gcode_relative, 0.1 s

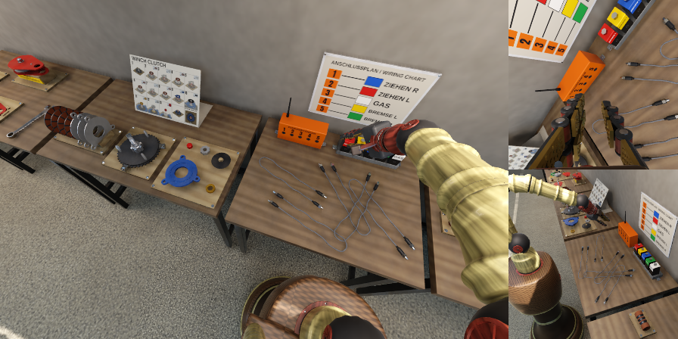R 600 90 348, 54 32 -78, -51 -61 -61, 25. Base. Camera 38 218 929, 48 20 -85, 38 -93 0

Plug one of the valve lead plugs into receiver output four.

G91 G1 X4.4 Y1.6 Z-2.5 A-2.4 B-0.6 C3.7 S24.9
